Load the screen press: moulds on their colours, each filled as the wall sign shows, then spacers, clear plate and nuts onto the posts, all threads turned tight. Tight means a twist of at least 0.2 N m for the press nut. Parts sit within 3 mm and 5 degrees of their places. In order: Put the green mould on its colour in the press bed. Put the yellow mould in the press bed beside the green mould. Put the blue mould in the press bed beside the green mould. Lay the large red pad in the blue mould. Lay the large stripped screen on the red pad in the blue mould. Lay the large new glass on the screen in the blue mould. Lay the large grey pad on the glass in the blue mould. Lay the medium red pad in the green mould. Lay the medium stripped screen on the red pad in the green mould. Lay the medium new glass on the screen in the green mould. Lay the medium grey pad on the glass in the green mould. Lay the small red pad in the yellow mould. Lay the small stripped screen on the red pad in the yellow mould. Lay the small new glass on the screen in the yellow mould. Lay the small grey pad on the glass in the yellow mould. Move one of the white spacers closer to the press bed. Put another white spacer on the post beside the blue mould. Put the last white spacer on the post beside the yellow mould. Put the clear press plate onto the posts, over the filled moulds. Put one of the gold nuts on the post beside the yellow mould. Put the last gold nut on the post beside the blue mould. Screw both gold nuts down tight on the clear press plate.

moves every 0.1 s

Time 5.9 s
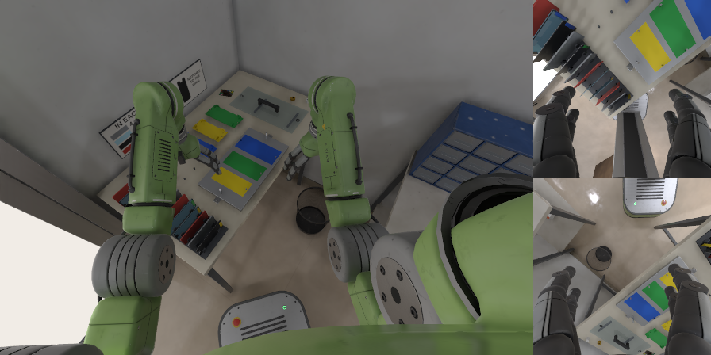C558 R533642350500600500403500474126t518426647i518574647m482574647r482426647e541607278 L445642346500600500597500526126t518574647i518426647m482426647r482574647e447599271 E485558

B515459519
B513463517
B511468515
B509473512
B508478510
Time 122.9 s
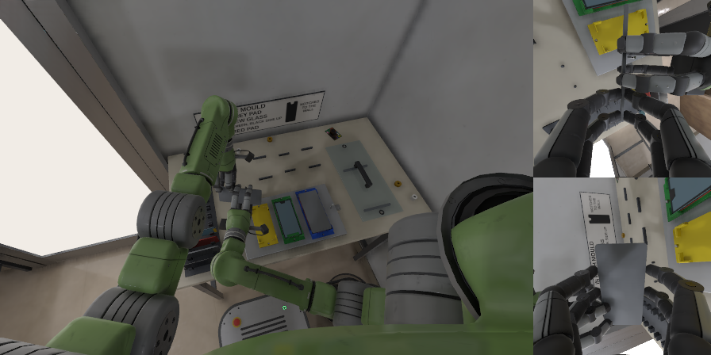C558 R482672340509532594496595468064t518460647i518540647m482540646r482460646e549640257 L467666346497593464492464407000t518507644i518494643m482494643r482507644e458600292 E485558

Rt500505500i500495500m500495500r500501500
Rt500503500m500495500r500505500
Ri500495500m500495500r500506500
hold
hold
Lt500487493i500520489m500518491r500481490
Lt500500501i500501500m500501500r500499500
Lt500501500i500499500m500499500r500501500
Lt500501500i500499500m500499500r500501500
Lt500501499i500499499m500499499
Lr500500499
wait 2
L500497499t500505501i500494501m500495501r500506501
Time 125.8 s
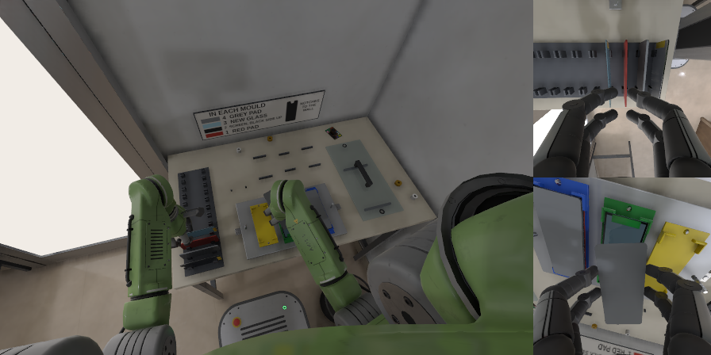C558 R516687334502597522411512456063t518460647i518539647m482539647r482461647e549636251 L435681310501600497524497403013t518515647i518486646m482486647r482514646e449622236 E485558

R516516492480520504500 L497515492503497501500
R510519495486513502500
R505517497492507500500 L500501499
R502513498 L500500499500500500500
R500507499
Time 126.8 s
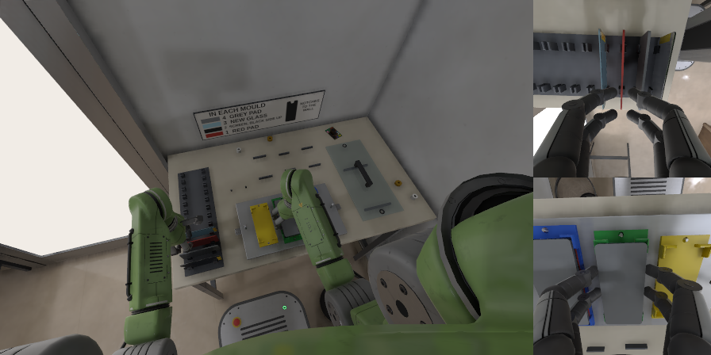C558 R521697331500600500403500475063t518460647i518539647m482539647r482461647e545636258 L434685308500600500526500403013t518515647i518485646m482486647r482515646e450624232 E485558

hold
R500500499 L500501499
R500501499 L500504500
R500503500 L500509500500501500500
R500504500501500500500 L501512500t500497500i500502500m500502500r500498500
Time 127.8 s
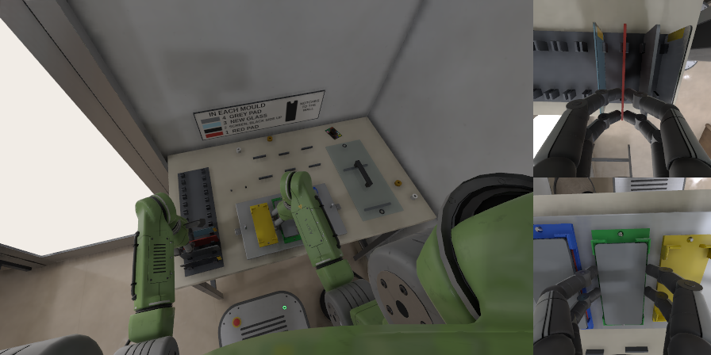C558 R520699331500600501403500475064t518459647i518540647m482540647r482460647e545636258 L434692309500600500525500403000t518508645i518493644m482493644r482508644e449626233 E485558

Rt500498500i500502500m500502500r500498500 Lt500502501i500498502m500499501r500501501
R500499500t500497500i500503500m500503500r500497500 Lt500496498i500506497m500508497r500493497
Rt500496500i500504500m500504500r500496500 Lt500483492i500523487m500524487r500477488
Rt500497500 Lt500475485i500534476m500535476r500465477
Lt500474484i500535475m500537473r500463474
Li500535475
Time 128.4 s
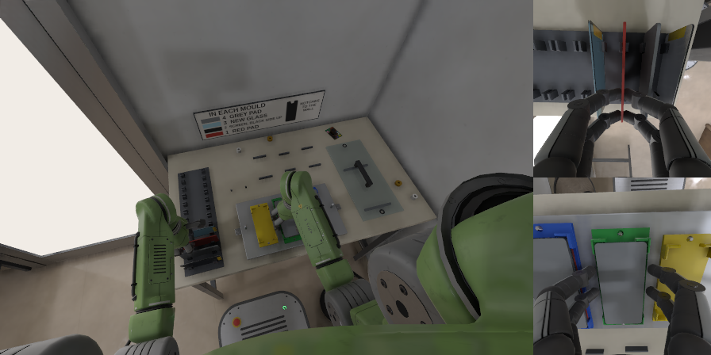C558 R521699331500600501403501475073t518455647i518544647m482544647r482456647e545636258 L434692308500600500525500403000t518506644i518494644m482494644r482507644e450626233 E485558

hold
hold
R500496499 L500497499
R500492499501499499500 L500492499
R498485501506494499500 L500483499
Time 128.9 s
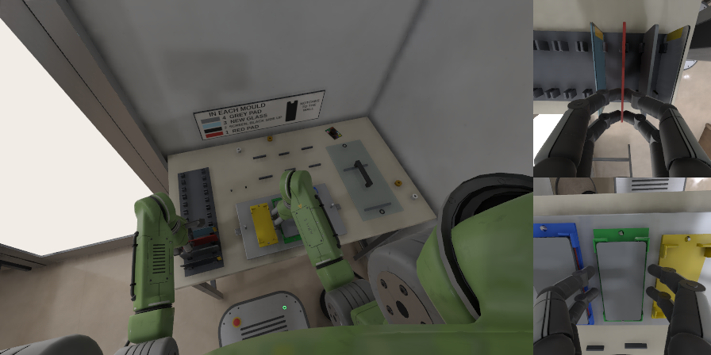C558 R520696331501600502404502473073t518455647i518544647m482544647r482455647e545636257 L434690308500600500525500403000t518506644i518494644m482494644r482507644e450626233 E485558

R494479502512488498500t500503500i500498500m500497500r500503500 L501474500
R489477503519480495500i500496500m500496500r500504500 L502465507499501500500
R485478504524475492500t500504500i500494500m500494500r500506500e509500485 L503462516497503500500e496482524
R481479505526473489500t500501500i500499500m500498500r500501500e521495478 L505468532494506500500e497488519
R478479506527473487500m500501500e514495487 L508477546492507500500e493480560
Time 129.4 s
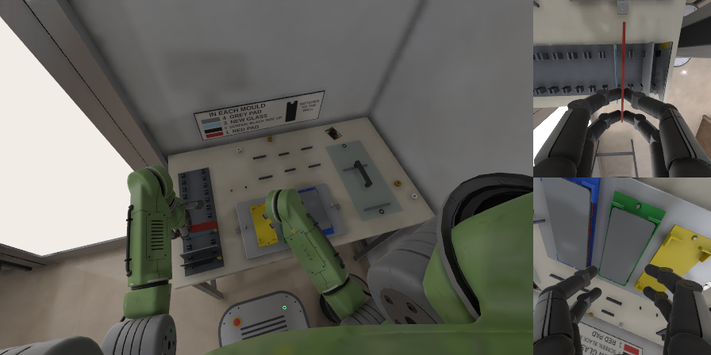C558 R513685335506591541423531443066t518458647i518540647m482540647r482460647e552636248 L435675318499600496519496402000t518506644i518494644m482494644r482507644e448621242 E485558

R474479505527474485500e523496493 L513485555490508500500e496486542
R471480504526475482500e514499497 L518489557490508500500e499478572
R468480501526477479500 L525494554490508499500e504477572
R466481499526480477500 L532493549491508499500e509474566
R466484496525482476500 L541494537492508499500
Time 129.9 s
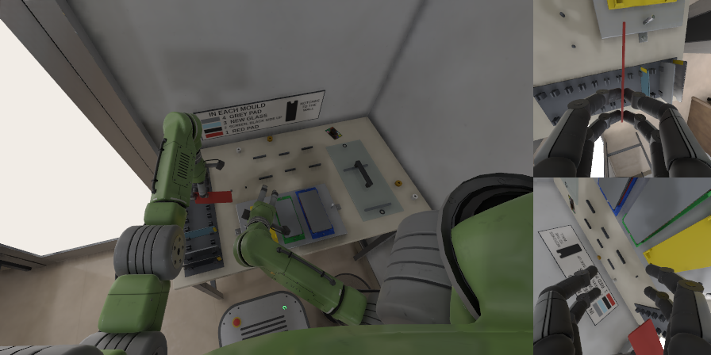C558 R496673337509559581470579446067t518458647i518541647m482541647r482459647e560635250 L448669344498597477505477403000t518506644i518494644m482494644r482507644e449607278 E485558

R468485494523485477500 L548492525493508498500
R475489494518490482500 L551492508493508498500
R483493495512494488500 L549493496493507498500
R492497496506497495500 L538494490495505498500
R498499498 L524496491497503498500
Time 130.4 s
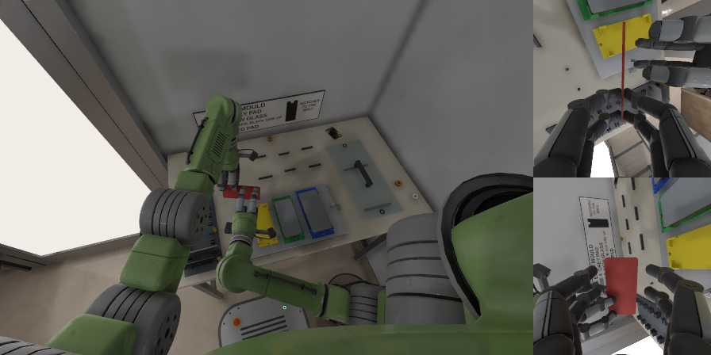C558 R487668335508536593497593464067t518458647i518541647m482542647r482459647e555637255 L471666347497594465493465407000t518506644i518494644m482494644r482507644e459599293 E485558

R500500499500500500500 L511498494
hold
L499499499500500500500
hold
hold
R500499499
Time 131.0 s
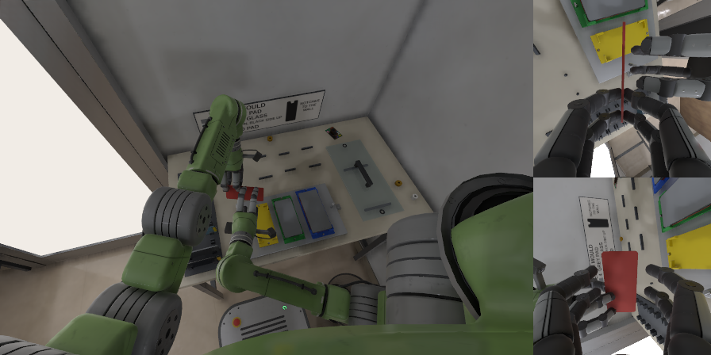C558 R487668335508536593497593464067t518458647i518541647m482542647r482459647e555637255 L473665346497593464492464407000t518506644i518494644m482494644r482507644e461599292 E485558

hold
R500499500
R501500502
R501501506
R502502508501499500500
R502503509
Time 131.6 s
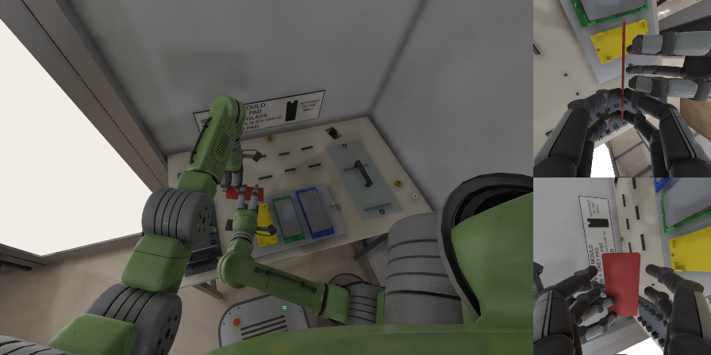C558 R487669338508536593497593465067t518458647i518541647m482542647r482459647e555638255 L473665346497593464492464407000t518506644i518494644m482494644r482507644e461599293 E485558

R502503509t500502500i500498500m500498500r500502500
R500502507t500504499i500495499m500495499r500505499
R500501503t500502500i500498500m500498500r500502500
hold
Ri500501500
Rt500503500i500497500m500497500r500503500
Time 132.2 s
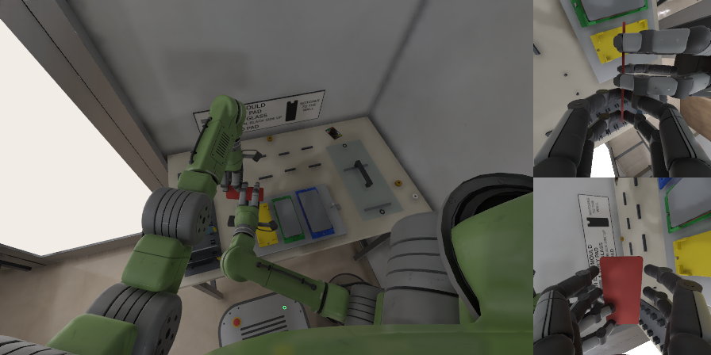C558 R488670341507535593497594465062t518460647i518539647m482539647r482461647e554638255 L473665346497593464492464407000t518506644i518494644m482494644r482507644e461599292 E485558

Rt500505500i500495500m500495500r500505500 Lt500475484i500534476m500537472
Rt500505500i500495500m500495500r500505500
Rt500505500i500495500m500495500r500505500
Rt500503499i500495499m500495499r500505499
Rr500505499
Ri500495499
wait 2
Lt500487493i500519490m500521488r500480489
Lt500501500i500501500m500501500r500499500
Li500499500m500499500r500501500
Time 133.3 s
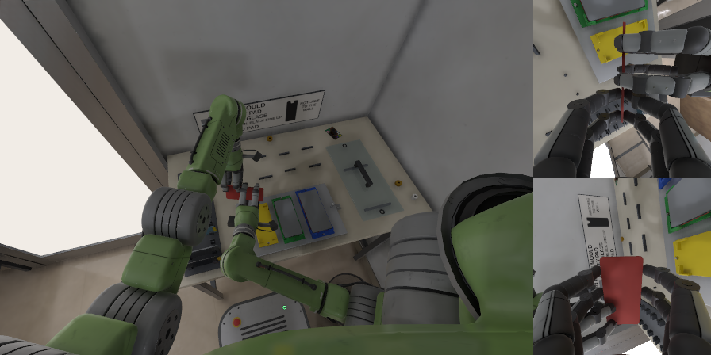C558 R488670341507535593497594465055t518464646i518535646m482535646r482464647e554638255 L473665346497593464492464407000t518507645i518493644m482494645r482508645e461599293 E485558

Lt500501500i500499500m500499500r500501500
Lt500501499i500499499m500499499r500501499
hold
L500498499t500505500i500495500m500494500r500504500
L500493501t500507501i500493501m500492501r500507501
R500500499499501502500 L497486504t500506502i500493502m500493502r500507502
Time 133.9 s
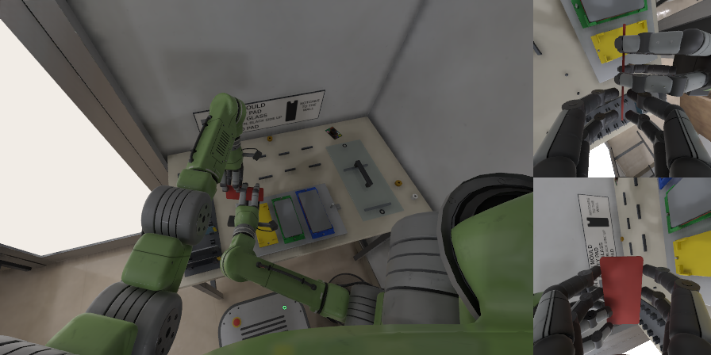C558 R488670341507535593497594465055t518464646i518535646m482535646r482464646e554638255 L473663347497593464492464407012t518515645i518487645m482486645r482514645e461598293 E485558

R502502498496502505500 L492479506501499500500t500504502i500495502m500495502
R505505496491505510500 L481479501503497500500t500500501i500501500m500501500r500499500
R508509493484508516500 L467485490505496501500t500489496i500516494m500517494r500483494
R510512491480512521500 L459495475506494502500t500498500i500502500m500503500r500498500
R511514488477515523500e501494495 L459503462507493502500t500490496i500512495m500513494r500488495
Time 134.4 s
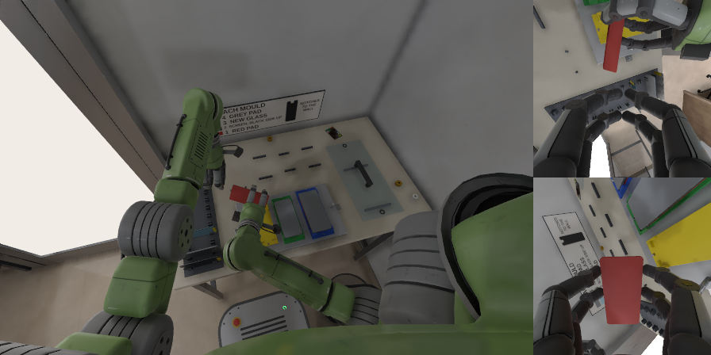C558 R492676338507560580467577446055t518464646i518535646m482535646r482465646e556637253 L458657342498596472499472404004t518511645i518491644m482492644r482509644e454596284 E485558

R510514486476517522500e497494496 L464511453507493502500t500504502i500492503m500492503r500507503
R510514486476518520500e494496497 L470515450507493501500i500493503e488532439
R509515486477520518500e491498500 L476519448507493501500m500492503
R509515486476522516500 L479521446507493501500
R508513487475523514500 L482523446507493501500
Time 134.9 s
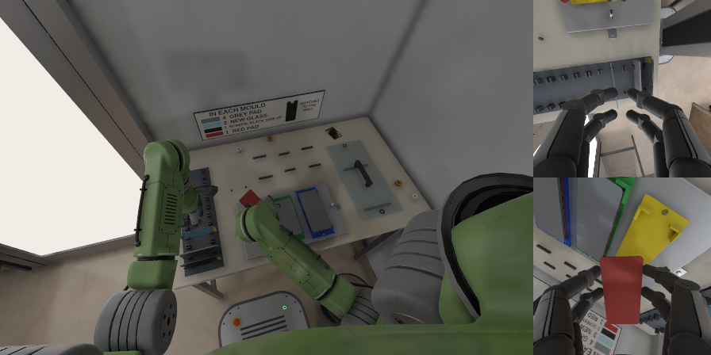C558 R497685331504590544425532442055t518464646i518535646m482535646r482464646e553635252 L444666316499599487512487402013t518514646i518486646m482485646r482514646e449612252 E485558

R507513487475524512500 L484527446507493501500
R505511487476525509500 L487531448506492501500t500501500
R504511488476524507500 L490534452506492500500
R503512491480520505500e490498511 L493532462506494500500e509520453
R502515494487513502500 L496525476504496500500
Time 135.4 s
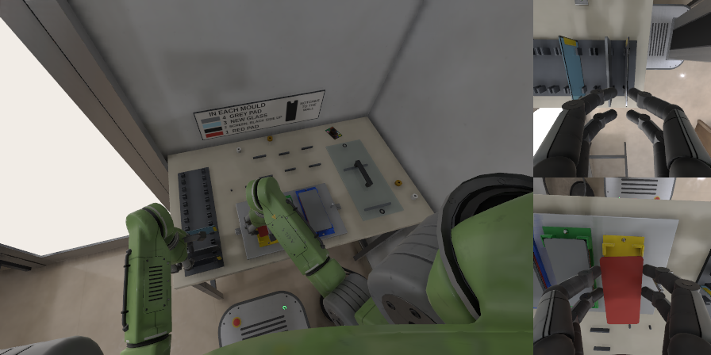C558 R499691324500600505404501471055t518464646i518535646m482535646r482464646e545634259 L439681293500600499525499403014t518515646i518485646m482485646r482514646e452622220 E485558

R502516497492507500500 L498516488502498500500
R501512499497503500500 L499507496501499500500
R501508500 L500502499
hold
hold
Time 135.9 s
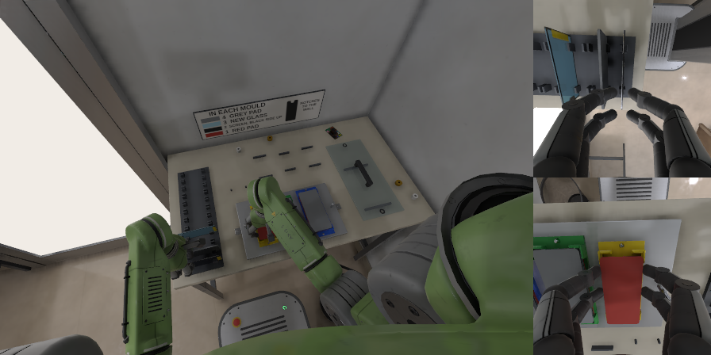C558 R499696323500600500403500475055t518464646i518535646m482535646r482464646e544635261 L438684292500600500526500403014t518515646i518485646m482485646r482514646e453624216 E485558

hold
R500500499 L500502500
R500501499 L500505500
R500502499 L500509500
R500503499 L500511501t500498500i500502500m500502500r500498500
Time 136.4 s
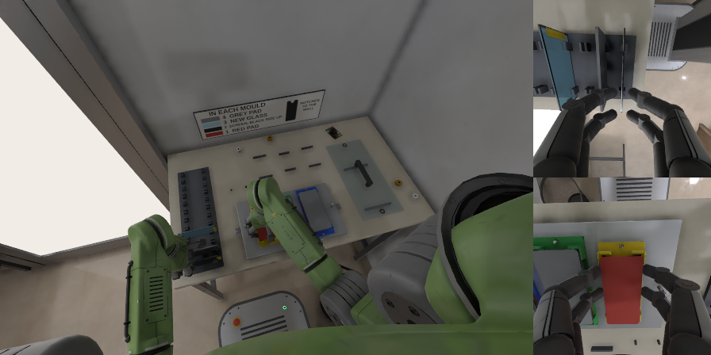C558 R499697323500600500403500475055t518464646i518535646m482535646r482464646e544635261 L438687292500600500526500403014t518515646i518485646m482485646r482514646e453625216 E485558

R500504499 L500512501t500497499i500505498m500505498r500495498
R500504499 L501511499t500487495i500519492m500519492r500481492
L500508499t500499500i500502500m500502500r500498500
R501502499 L500505499t500492497i500512495m500512495r500488495
Lt500489495i500516492m500516492r500483491e499511501
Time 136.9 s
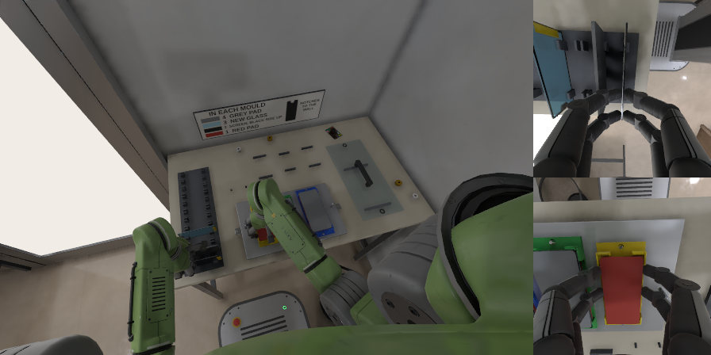C558 R499698323500600500403500475055t518464646i518535646m482535646r482464646e544635261 L438691292500600500526500403000t518508644i518494644m482493644r482507644e453627217 E485558

Lt500491496i500514493m500514493r500485493
Lt500494498i500509496m500509496r500489496
R500500499t500502500i500497500m500497500r500504500 Lt500493496i500512494m500512494r500487494
Rt500501500i500499500m500499500r500501500 Lt500483490i500525485m500525485r500474484
Rt500499500i500501500m500501500r500499500 Lt500476485i500533476m500533476r500465475
Rt500499500i500501500m500501500r500499500 Lm500533476
Rt500498500i500502500m500502500r500498500
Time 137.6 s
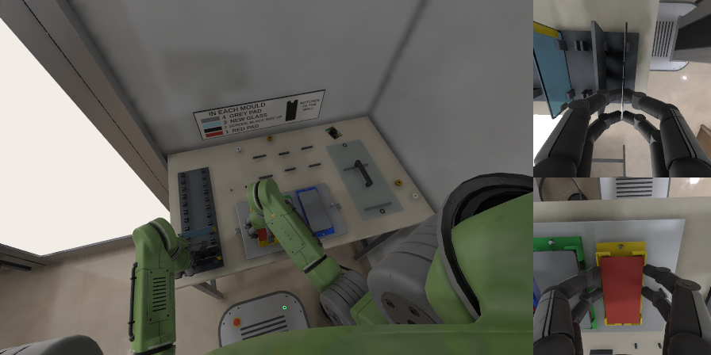C558 R499698323500600500403500475057t518463646i518537647m482536646r482463647e544635261 L438691292500600500526500403000t518507644i518495643m482494643r482506643e453628216 E485558

Rt500497500i500503500m500503500r500498500 Li500533476
Rm500502500r500498500
Rt500498500
hold
Rt500501500m500501500r500499500
Rt500501500
Rt501500500
Rt500499500
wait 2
L501501500
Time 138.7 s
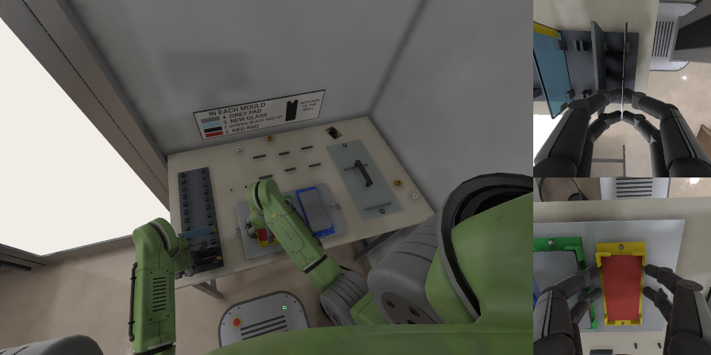C558 R499698323500600500403500475063t518460646i518539646m482539646r482461647e544635261 L438691292500600500526500403000t518507644i518495643m482494643r482506643e453628216 E485558

hold
hold
R501496500500499500500 L500498500
R500492500501498500500 L500493500
R500487502506494499500 L501482500
R499483503512488498500t500498500i500502500m500502500r500498500 L501471502
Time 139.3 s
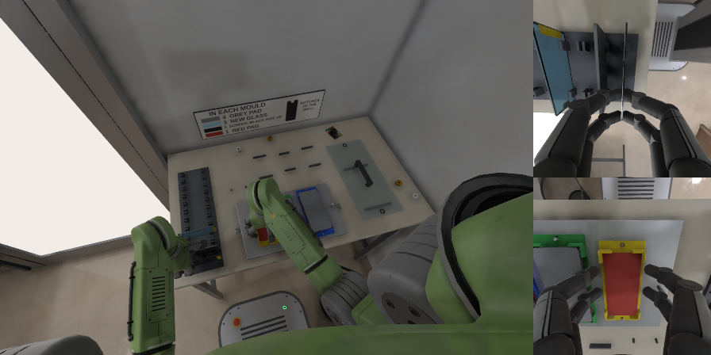C558 R499695324501600504404502471063t518460646i518539646m482539646r482461647e545635259 L438688292500600500526500403000t518507644i518495643m482494643r482506643e453627216 E485558

R498482505519480495500 L502463510498502501500e496494517
R496484506524475492500i500502500m500502500r500498500 L503462521496504501500
R495483508527473490500 L506469539494506500500
R494481509527474487500 L509479553492507500500
R493479509527475484500 L513486561491508500500
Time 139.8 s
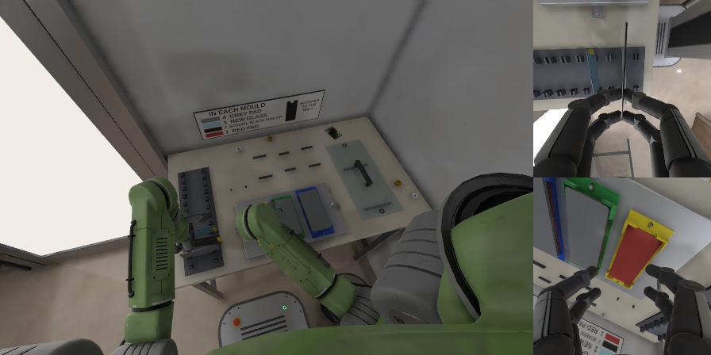C558 R497686329505589546427535441066t518458646i518541646m482541646r482459647e553634253 L440672308499600492518492402000t518507644i518495643m482494643r482506643e449623238 E485558

R491477509526476481500 L516490563491508500500
R489476508526478479500 L519493561492508499500
R487476507526480477500 L523495559492508499500e506476573
R486478506526483476500 L531495553492508498500e510471569
R485481505524486476500 L538494546493508498500e516471562
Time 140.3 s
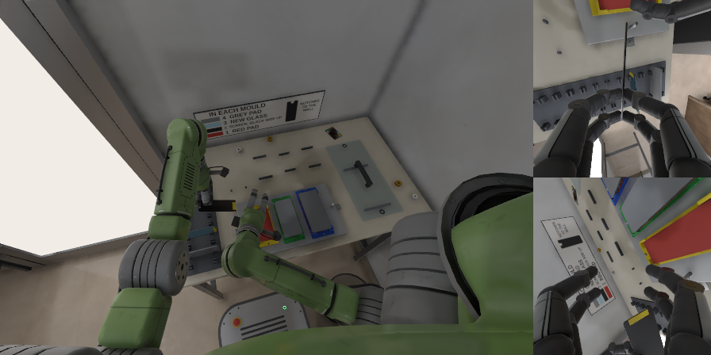C558 R491673334508554583474582449067t518458646i518541646m482541646r482459647e557635254 L452669338498597475504475403000t518507644i518495643m482494643r482506643e451611277 E485558

R488487503518490481500 L545494530493508498500
R492492501511494488500 L548493515494507498500
R497496499506497494500 L539494503496505498500
L525496496497503499500
L511498494499502499500
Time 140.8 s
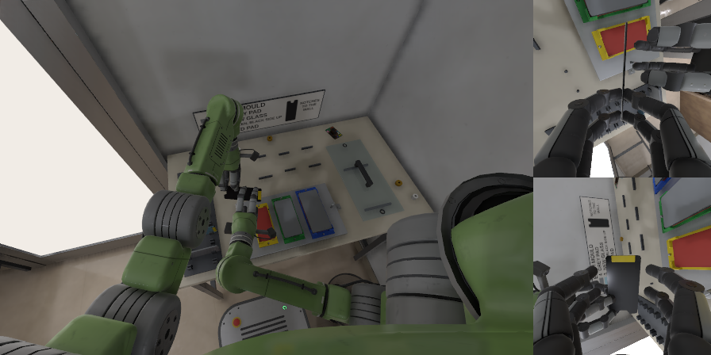C558 R487668335508536593497593465067t518458646i518541646m482541646r482459647e555635255 L472665346496593464493464407000t518507644i518495643m482494643r482506643e460601292 E485558

R499500499 L503499497
hold
hold
hold
hold
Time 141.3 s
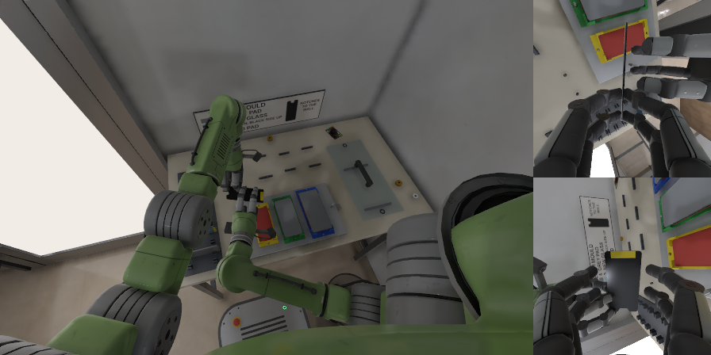C558 R487668335508536593497593464067t518458646i518541646m482541646r482459647e555635255 L473665346497593464492464407000t518507644i518495643m482494643r482506643e461601292 E485558

hold
hold
hold
L499499498
hold
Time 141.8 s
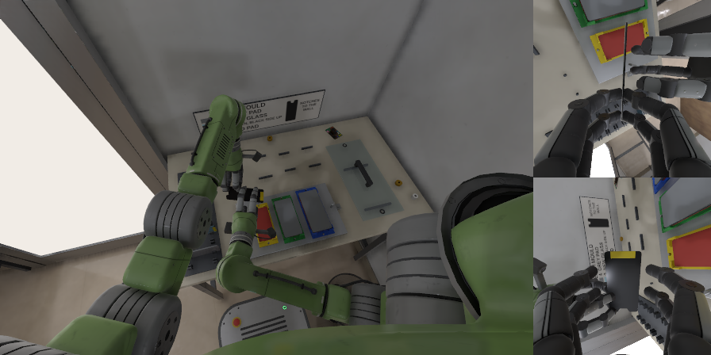C558 R487668335508536593497593464067t518458646i518541646m482541646r482459647e555635256 L473665346497593465492464407000t518507644i518495643m482494643r482506643e461601292 E485558

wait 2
R500500500
R500501502499501501500
R501502504
R502503507500501500500
R502504508500501500500
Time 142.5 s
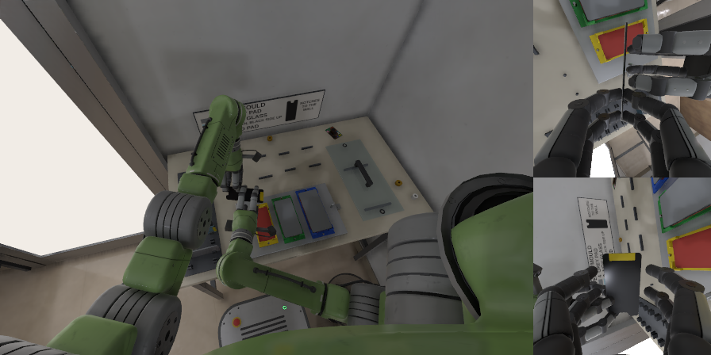C558 R487669338509537593496593464067t518458646i518541646m482541646r482459647e554636255 L473665346497593464492464407000t518507644i518495643m482494643r482506643e461601292 E485558

R501504508t500502500i500498500m500498500r500502500
R500502506t500504500i500494500m500494500r500506500
R500501503t500502500i500498500m500499500r500502500
hold
hold
